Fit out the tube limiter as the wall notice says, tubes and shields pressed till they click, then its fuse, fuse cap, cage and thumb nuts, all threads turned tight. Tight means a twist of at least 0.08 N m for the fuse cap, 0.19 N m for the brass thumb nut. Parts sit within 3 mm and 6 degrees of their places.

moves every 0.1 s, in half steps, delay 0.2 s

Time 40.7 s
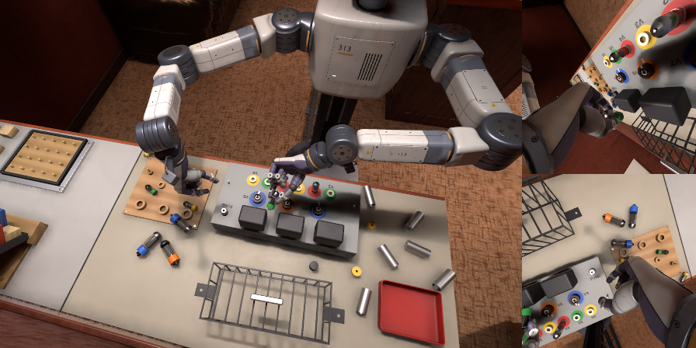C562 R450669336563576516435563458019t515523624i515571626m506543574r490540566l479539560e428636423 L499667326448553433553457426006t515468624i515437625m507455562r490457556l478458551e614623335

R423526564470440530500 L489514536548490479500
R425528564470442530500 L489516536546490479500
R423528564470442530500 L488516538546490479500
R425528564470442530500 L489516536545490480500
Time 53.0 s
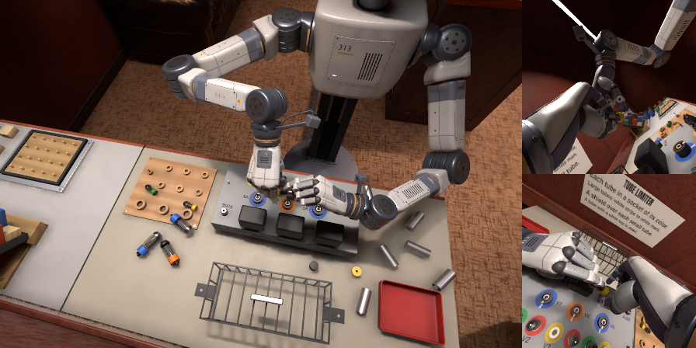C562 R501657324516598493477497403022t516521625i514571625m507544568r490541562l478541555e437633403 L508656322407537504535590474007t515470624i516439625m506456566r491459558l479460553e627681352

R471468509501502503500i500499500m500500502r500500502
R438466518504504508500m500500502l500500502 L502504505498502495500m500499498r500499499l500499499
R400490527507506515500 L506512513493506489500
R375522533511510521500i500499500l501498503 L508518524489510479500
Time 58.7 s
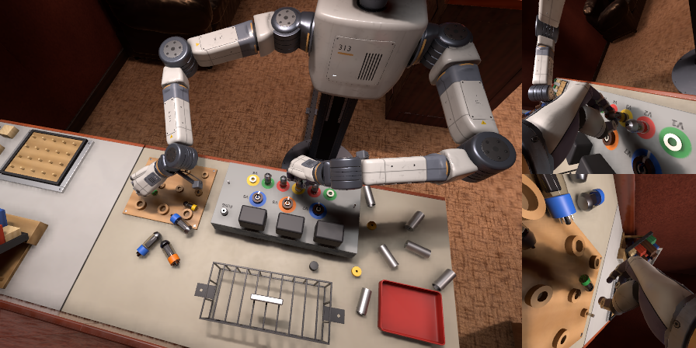C562 R392697351443570543440500420019t515523625i515571626m506544574r490540566l479539560e427639430 L519684344483598492560504420007t515469624i516438625m506455562r490457556l478458551e619640335

hold
R499516497t500505499i500494499 L500504500t501480493i503520492m500500502r500500501l500501501
R499532496501500498500t501515496i502485496m500500498r500500498l500500498 L502506501t503468487i506531485
R499548496t501507498i501493498m500500499r500500499l500500499 L502516501t504464483i507535481m500500501
R499550497t501514496i502488496m500500498r500500498l500501498 L500526500i507536481r499500499
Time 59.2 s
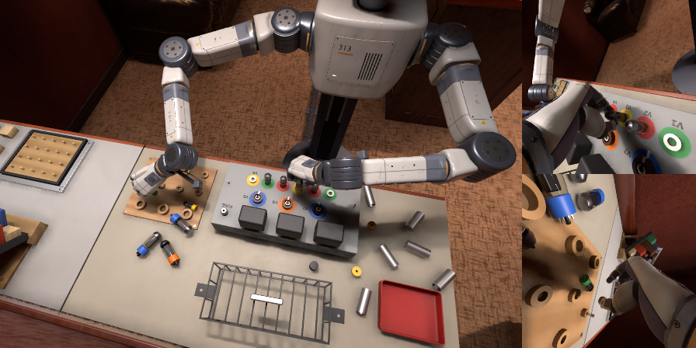C562 R392699351443570543440500420014t515526624i515567625m506544574r490540566l479539560e427640429 L519684344483598492560504420006t515469624i515439625m506455563r490457557l478458551e619640335

R499544497t500498501i500502501m500500501r500500501l500500501 L500532500m500500499l501499499
R499532497t500505499i500495499m500500499r500500499l500500499 L501536498i507536480
R499522497t500488503i498511503m500500502r500500502l500500501 L501534498t507466484i507537480e497510501
Rt502488503i498511503 L499530497
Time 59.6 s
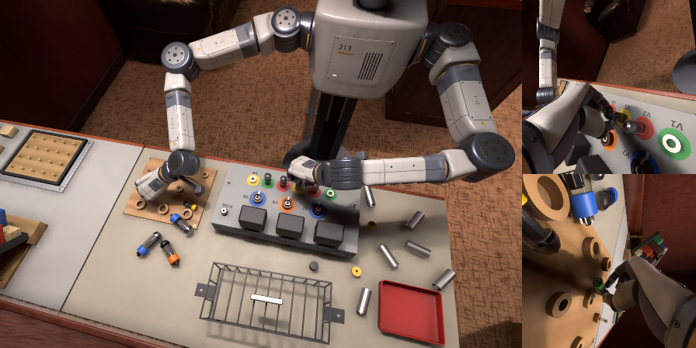C562 R392706351444571543440500420001t514536622i517559623m506543573r490540565l478539558e428643427 L519686344482598492560504420005t512467623i516439625m506455563r490457556l478458551e619641335

Rt503487503i498511502 L499518497
Rt501496501i500502500 L499508497
Rt501500501i500498500 L501506498
Rt501501500
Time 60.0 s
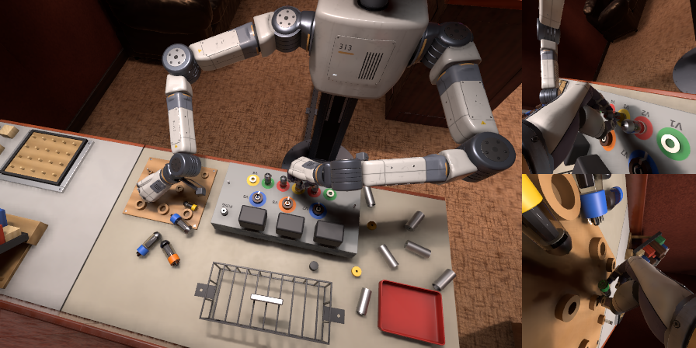C562 R392709351444571543440500420017t514525625i515570626m506544574r490540566l478539559e428644427 L519687344482598492560504420005t512468623i516439625m506455563r489457556l478458551e620641335

Rt502501500
Lt507464483i507535481r500499500
hold
Rt502501500
hold
R501502498
hold
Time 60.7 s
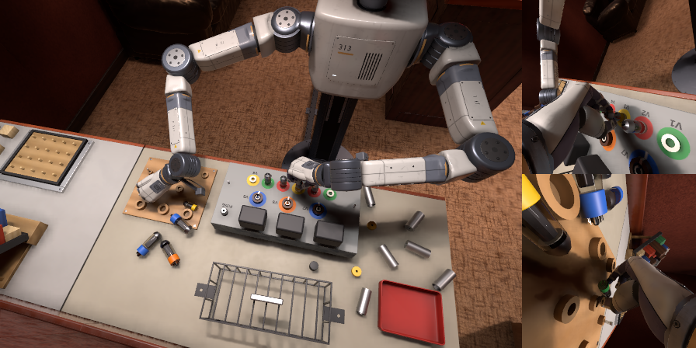C562 R392709351444571543440500420015t515526625i515567626m506543574r490540566l478539559e428644427 L519686344483598492560504420005t512468623i516439625m506455563r490457556l478458551e619641335

Rt501500499
hold
hold
hold
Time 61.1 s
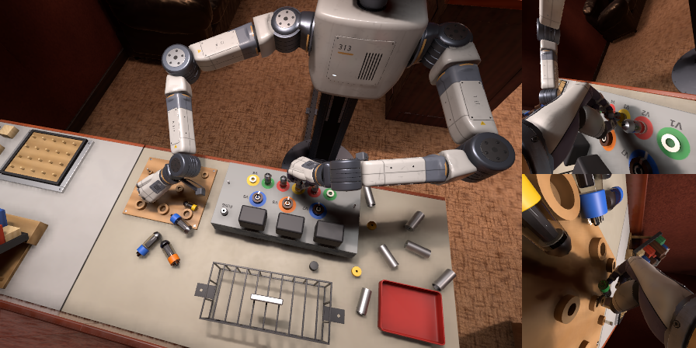C562 R392709351444571543440500420014t515527624i515567626m506543574r490540566l478539559e428644427 L519686344483598492560504420005t512468623i516439625m506455563r490457556l478458551e620641335

L501500498500500500500
hold
Rt501499501
hold
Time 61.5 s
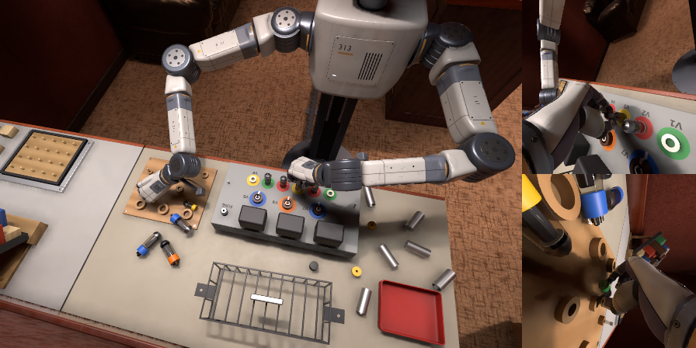C562 R392709350444571543440501420014t515527624i515567626m506543574r490540566l478539559e428644427 L519686344483598492560505420005t512468623i516439625m506455563r490457556l478458551e620641335

Rt502500501 L500500500
hold
hold
hold
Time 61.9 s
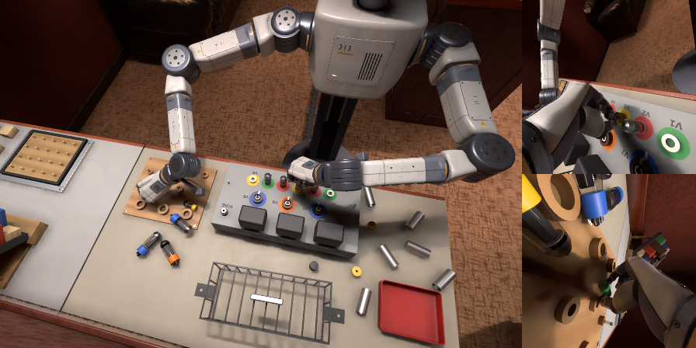C562 R392709350444571543440501420014t515527625i515567626m506543574r490540566l478539559e428644427 L519686344483598492560505420005t512468624i516439625m506455563r490457556l478458551e620641335

Rt501502500i500497500 Lt507466484i507534482
Rt501506500i501493500 Lt503483494i503517493
Rt500506500 Lt500501500i500499500
Rt500505500i501493500 Lt500502500i500498500
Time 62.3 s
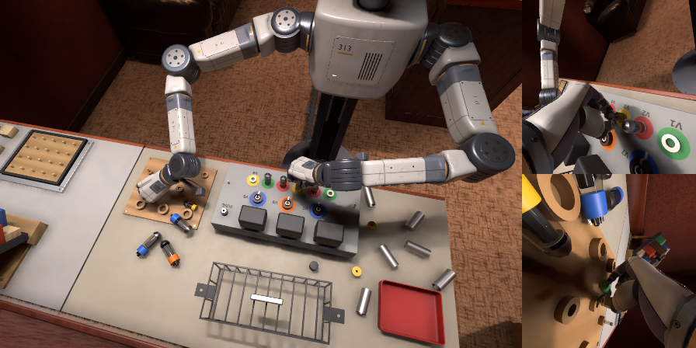C562 R392709350444571543440501420010t515529625i515564626m506543574r490540566l478539559e428644427 L519686344483598492560505420006t512468624i516439625m506455563r490457556l478458551e620641335

Rt500504498i500495498 Lt500504500i500496500
Rt501508497i501491496m500500498r500500498l501500499 Lt501511500i500489500m500501503r500502502l500501502
Rt501512496i502487495m500500497r500500497l501500497 Lt502510500i499489500m500501506r500501503l500501503
Ri502488497m500500497r500500497 Lt502506500i499494500m500500506r500502507l501502506
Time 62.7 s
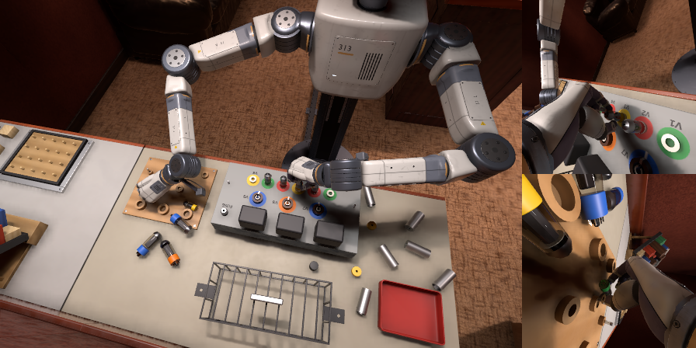C562 R392709350444571543440500420008t515530624i515562625m506544574r490540566l479539559e428644427 L519686344483598492560504420015t513474624i516433625m506456564r490457557l478458551e620641335

Ri502489497m500500497r500500497l501500498 Lm500500506r500500504l500501504
R505482498501502498500t501512497m500500497r500500497l500500498 L500492500m500500505r500500504l500500503
R514456497501502496500m500500497r500500497l500500498 L500476500m500500504r500500502l500500502
R541434487503508486500 L500462500492500505500r500500502
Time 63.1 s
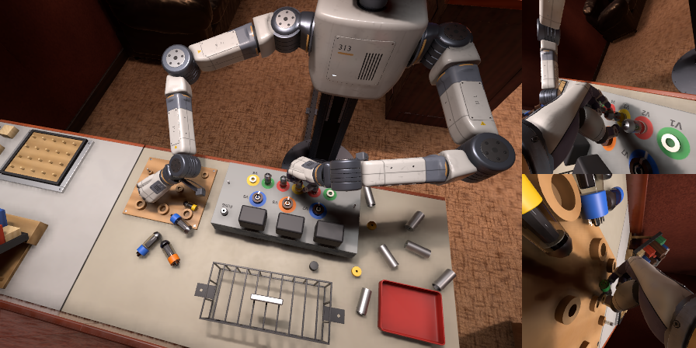C562 R392708350444571543439501420007t515531624i516561626m507544570r490540562l479540556e428643427 L519686344483598492560504420023t514480624i515427625m506456572r490458563l478460557e620640335

R576426479506516472500m500500497r500500497l500501498 L500454500479498516500r500500502
R603430468509526458500 L501456498468496524500m500500501l501500501
R615438465510532448500m500500497r500501498l500501498 L501462498462494529500r500501501
R611448464512534443500e524486423 L499470497459494530500l500501501e548472503
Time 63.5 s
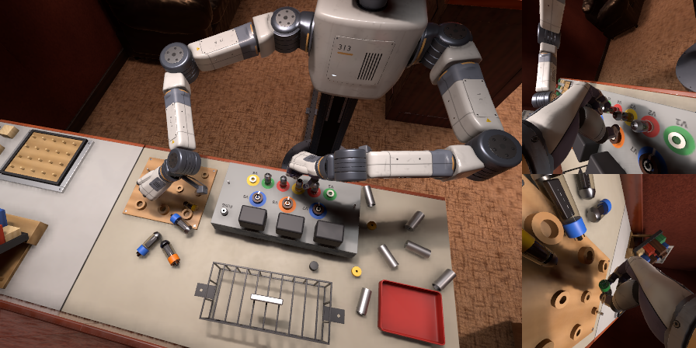C562 R405696347460577550433513427007t515531624i516561626m507544566r490540559l479540553e429640422 L518678344475595481561500421023t514480624i515427625m506456574r490459565l478460558e624636334

R605454468513534441500m500501497r500501499l500501499e527488427 L496474499459494530500r500501501l500501501
R600456471513536441500e529488426 L496476499459494532500
R595462473513536441500r499501499l500501499e530492436 L498480499459494532500
R593464472513536441500e529482445 L499480497459494532500
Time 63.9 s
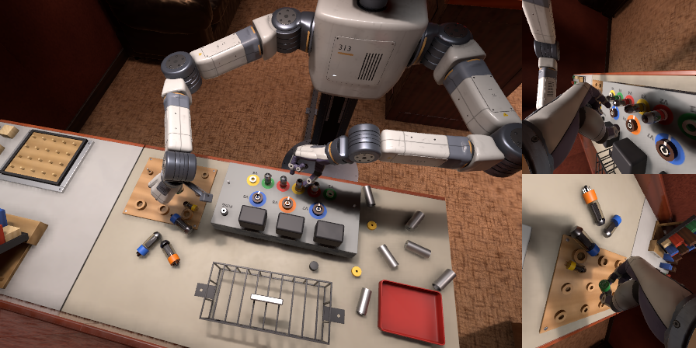C562 R427687342502580560430544444008t515531624i516561626m507545563r490541557l478541552e434638409 L517672342459580456565492425023t514480624i515427625m506456574r490460566l478461560e632632335

R591466474513534441500e526474452 L497480497459494532500
R587466477513534441500t502512496r500501499e522466463 L495482496459494530500
R587468477511536440500e518474468 L493482495459494532500
R589468477511536440500e515488476 L495480492459494532500
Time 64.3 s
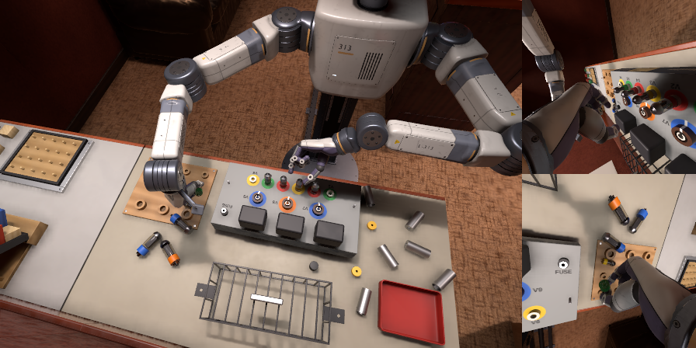C562 R446680337545565561442573464008t515531624i516561626m507545563r490542556l478542551e439634399 L516668341447555436570486430023t514480624i515427625m506456574r490460566l478461560e637636336

R591470478511536440500e513514483 L495482492459494532500
R596468477513536441500e510530489 L493478491457494531500
R600468477514536439500e507540498 L491478490457494531500
R606468477513534441500e502540505 L491480488459494530500
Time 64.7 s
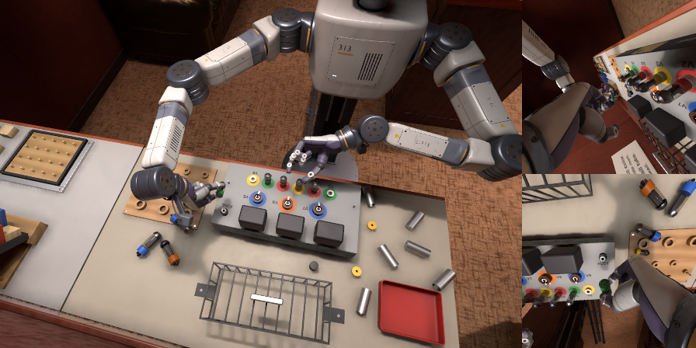C562 R465672332578537550468593481007t516531624i516562626m507545563r490542556l478542551e441635395 L515662339442525423576483437023t514480624i515427625m506456574r490460566l478461560e639650339

R613466477511534440500e497544514 L490478486465494526500
R618464475512534445500e496544516 L489482483473496520500
R617464477510530450500e499550515 L485486482483498513500
R601468480507524462500e503544510 L489494483489498507500
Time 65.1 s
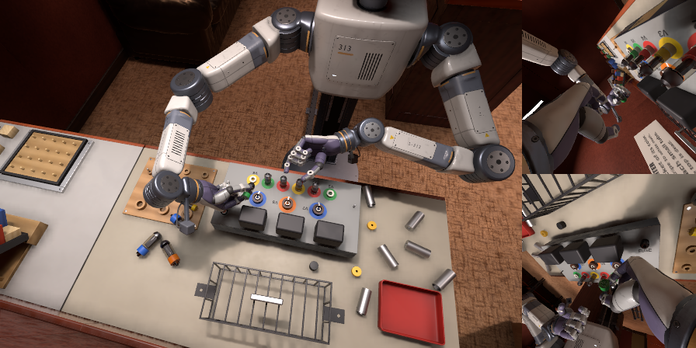C562 R486664327594500533502600493007t516531624i516562626m507545563r490542556l478542551e441642397 L513657336443497418581483444023t514480624i515427625m506456574r490460566l478461560e639664344

R581474483506516472500e506530502
R551484489504510484500e504516501 L499500497
R525492496
hold
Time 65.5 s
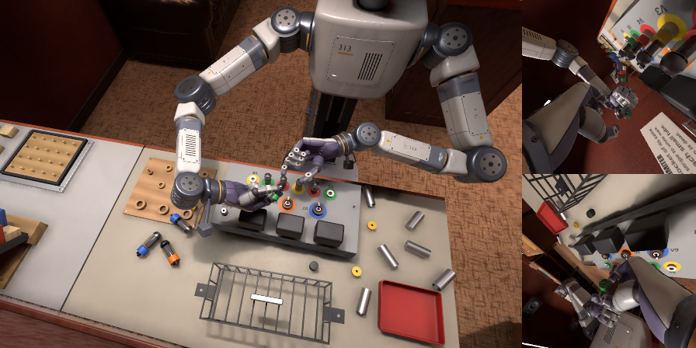C562 R503658323596480521521598496007t516531624i516562626m507545563r490542556l478542551e442648397 L512656334443491418582483445023t514480624i515427625m506456574r490460566l478461560e638666344

hold
hold
R500502500
hold
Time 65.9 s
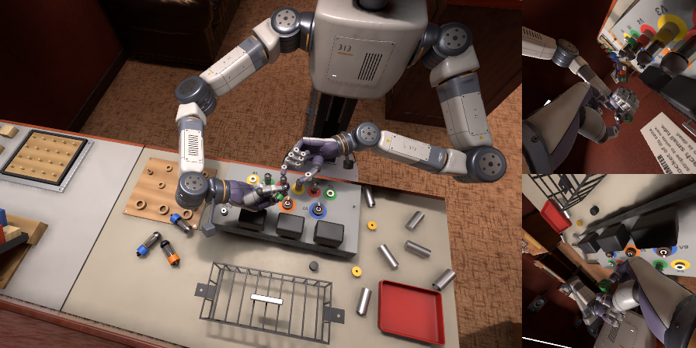C562 R503658323596479520522597496007t516531624i516562626m507545563r490542556l478542551e442649397 L512656334443491418582483445023t514480624i515427625m506456574r490460566l478461560e637666344

hold
L497500497499502497500
L488500481495506485500t501496500i500504500
L478502460490508475500
L473500452491506478500t500496501i500504500
L475504459t500497501i500504500
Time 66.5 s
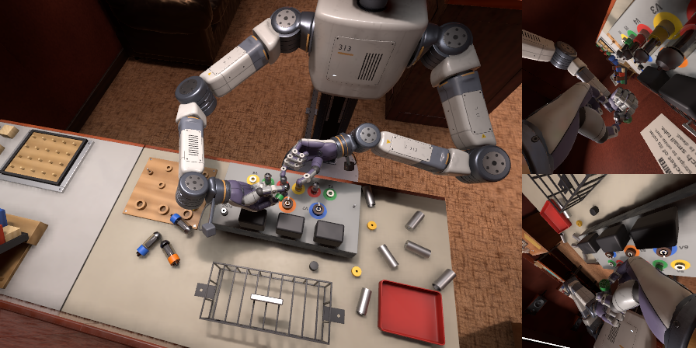C562 R503658323596479520522597496007t516531624i516562626m507545563r490542556l478542551e442649397 L510657331440493420579474444019t515477624i515429625m506456574r490460566l478461560e637658341

L484502475t500497500i500504500
Lt500495500i500504500
Lt500495500i500504500
Lt500496500i500504500
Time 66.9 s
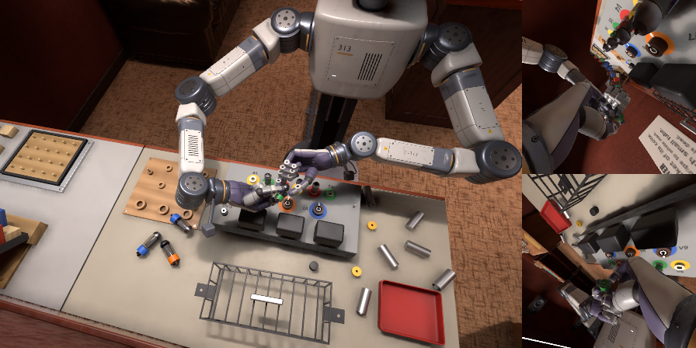C562 R503658323596479520522597496007t516531624i516562626m507545563r490542556l478542551e442649397 L506657325439495421577470443013t515473624i515434625m506456574r490460566l478461560e634652338

Lt500496500i500505500
Lt500496500i499500500
Lt500498499i500502499
Rt501511497i501488496r500501500 L500500500t500494498i501507498m500500499r500500498l501500499
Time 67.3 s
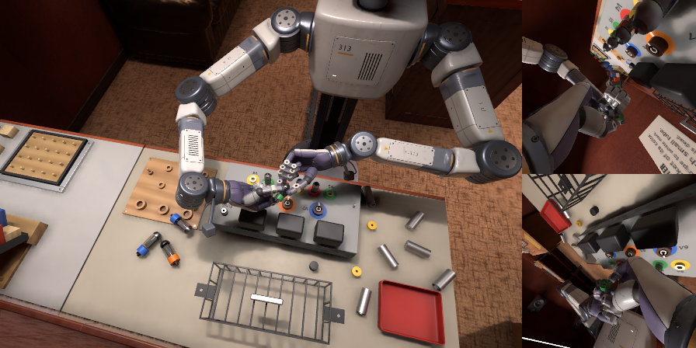C562 R503658323596479520522597496007t516531624i516562626m507545563r490542556l478542551e442649397 L506657325439495421576470443008t515470625i515436626m506456574r490460566l478461560e634652338

Lt501491497i502512497m500500497r500500497l501500497
Rt501505499i501494498 Lt501490497i502512497r500500497
Rt500501500i501500500r500499500 Lt501489497m500500497r500500497l501500497
Rt500498500i500502500 Lm500500497r500500497
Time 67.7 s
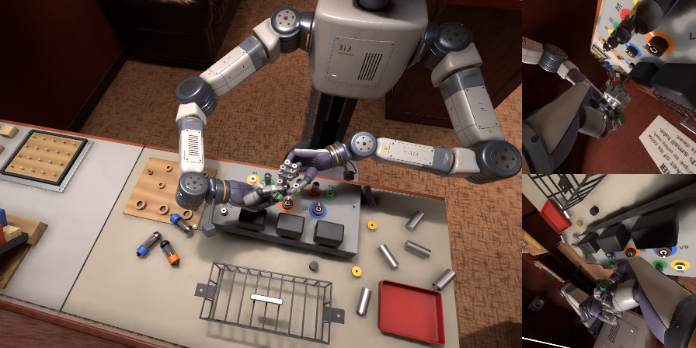C562 R503658323596479520522597496008t516531624i515562626m507545563r490543556l478542551e442649397 L506657325439495421577470443007t515469624i515438625m507456572r490460564l479461557e634652338

Rt500496500i500504500 Lm500500497r500500497l501499498
Rt500489500i500511500m500500502r500499502l500499501 Lm500500497r500500497l500500498
Ri500511500m500499507l501498505
Rt499494500m500498508r500499506l500499503 Lm500500497r500499497l500500498
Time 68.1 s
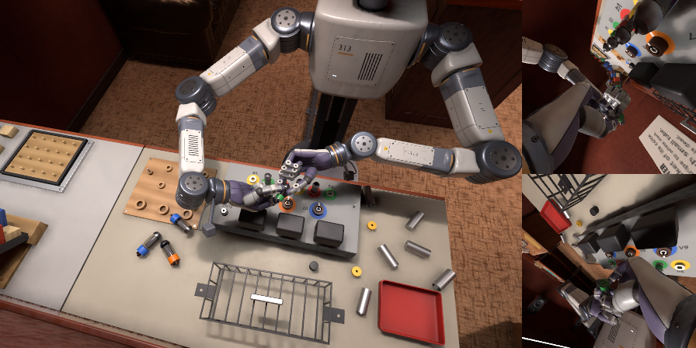C562 R503658323596479520522597496016t516525624i516568626m507545563r490542557l478542551e442649397 L506657325439495421577470443007t515469624i516438625m507456568r490460560l479460554e634652338

Ri499502500m500499507r500499504l501499505
Rm499500504l501499504 Lm500500497l500499498
Rm499500503r500500502
R485504501m500500502r500500502l500500502 Lm500499498r500499499l500499499
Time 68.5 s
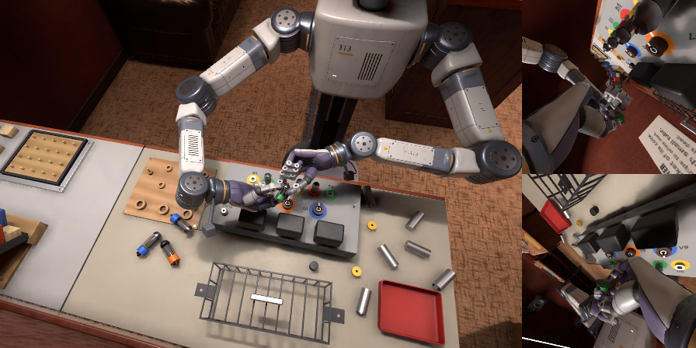C562 R503658323596479520522597496025t515519624i515575626m506543572r490540562l479540557e442649397 L506657325439495421577470443007t515469624i516438625m507456565r490459557l479460552e634652338

R456512503499500502500r500500502l500500502
R420522496495498515500r500500502 L508504503505500498500
R394532482486496533500r500500502 L524512509516500491500m500500499r499499499l500499499
R386536467480492550500 L541518515528500482500
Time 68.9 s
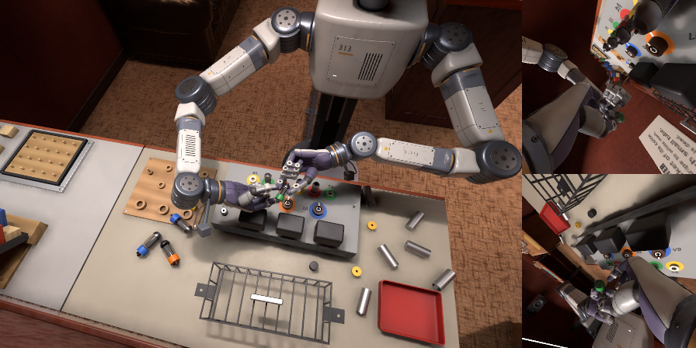C562 R496660323596482521519598495025t515519624i515575626m506543574r490540564l479539560e442648398 L506657326439496421576470443007t515469624i516438625m507455563r490458557l478459551e634652338

R392538458476490559500 L553520517539500474500
R401534457477490564500 L553520517548502468500
R408532460476490566500 L550520516550502467500
R414530462475490568500e509450482 L546518515551500465500
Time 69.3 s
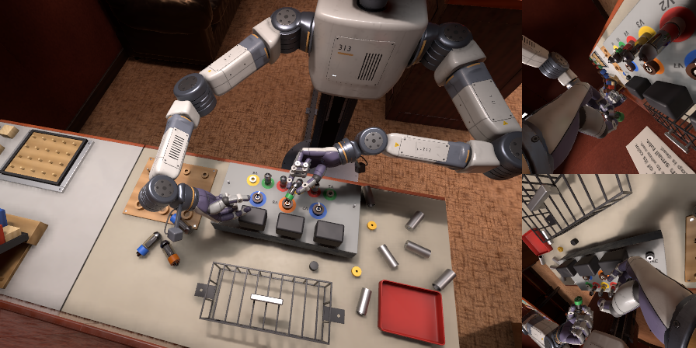C562 R475668316595519526486597481025t515519624i515575626m506543574r490540566l479539560e445640391 L515662329440523423572473436007t515469624i516438625m507455562r490458556l478458550e641638337

R419530464474490565500 L542518513551500465500e505388508
R424530464474490565500 L542516509550498467500e507424509
R426530464474490565500 L542518509552498468500e502472505
R425532462474490565500 L541520511553500466500
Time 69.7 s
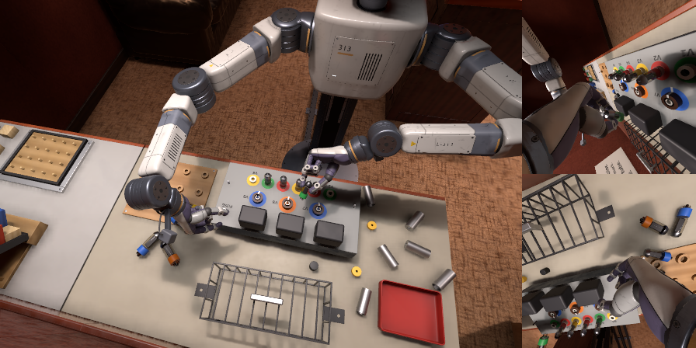C562 R458676310576560525450579464025t515519624i515575626m506543574r490540566l479539560e446632389 L524667332449558436567480428007t515469624i516438625m507455562r490458556l478458550e643617338

R423534461473490567500 L540520513555502467500
R418538462473490567500 L542524513553502466500
R414542460473490567500 L544528514553500466500
R411546459475492563500 L546530515550500467500e493522495
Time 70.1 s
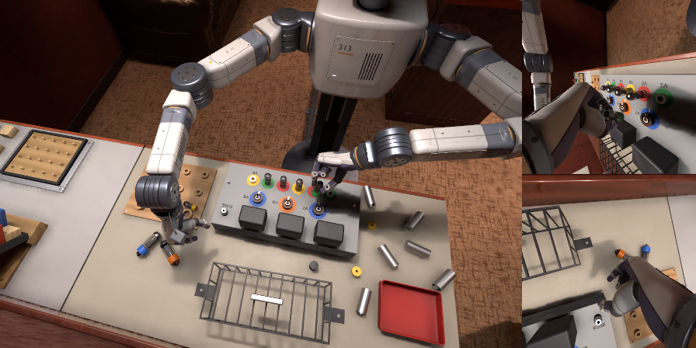C562 R443683303543589517426545450025t515519624i515575626m506543574r490540566l479539560e445631391 L533672334464585461563491423007t515469624i516438625m507455562r490458556l478458550e643619338

R410554456476492559500 L546536515544500472500e495522496
R419556460480492548500 L539536510534500478500e499522497
R443554470486494531500 L525538507519500488500e496518499
R468544484492496516500 L512530502e498514499
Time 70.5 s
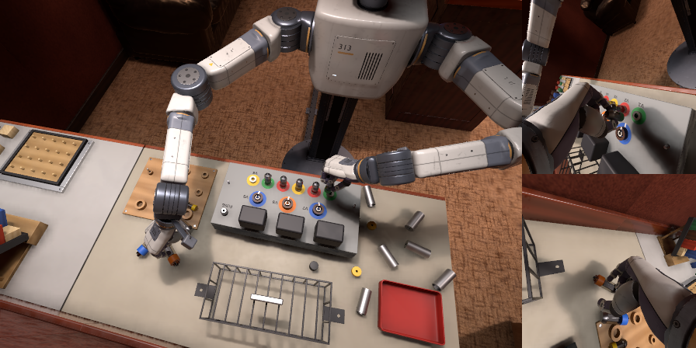C562 R424693295507600504419508442025t515519624i515575626m506543574r490540566l479539560e445633390 L542678338481597488563502422007t515469624i516438625m507455562r490458556l478458550e642624337

R486524493 L504516501501500498500e500506500
hold
hold
hold
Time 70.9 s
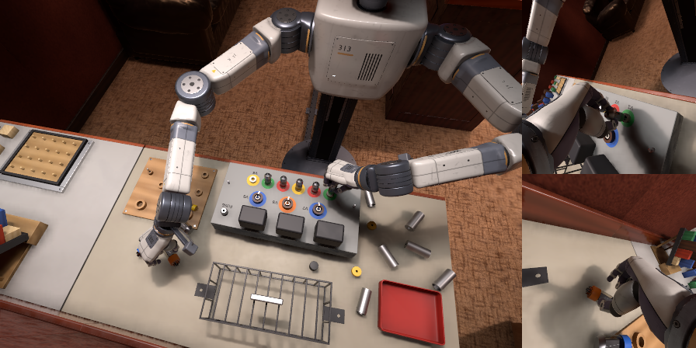C562 R419698292500600501420500440025t515519624i515575626m506543574r490540566l479539560e446637389 L543682339484598491563503422007t515469624i516438625m507455562r490458556l478458550e642625337

hold
hold
L498502499501500498500
L498506499501500496500
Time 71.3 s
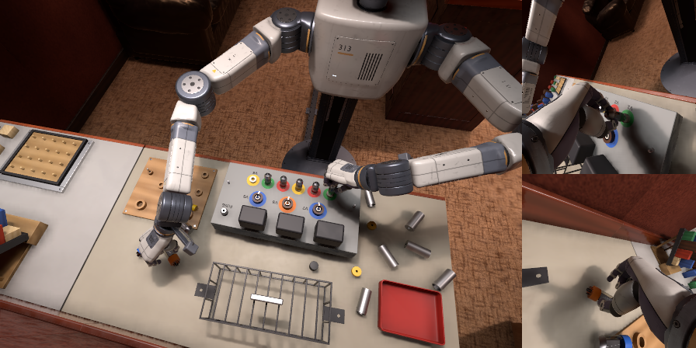C562 R420699292500600501420500440025t515519624i515575626m506543574r490540566l479539560e446637389 L543682339484598491563503422007t515469624i516438625m507455562r490458556l478458550e642625337

L498510499
L500512500
L500512500
L500510500
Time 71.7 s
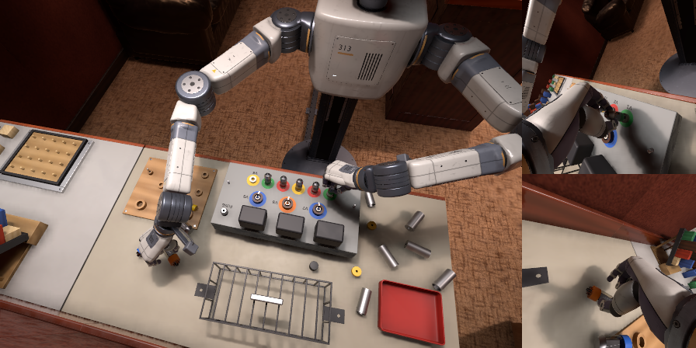C562 R420698292500600501420500440025t515519624i515575626m506543574r490540566l479539560e446637389 L543684338485599492563503422007t515469624i516438625m507455562r490458556l478458550e641626337

L500508500
hold
hold
hold
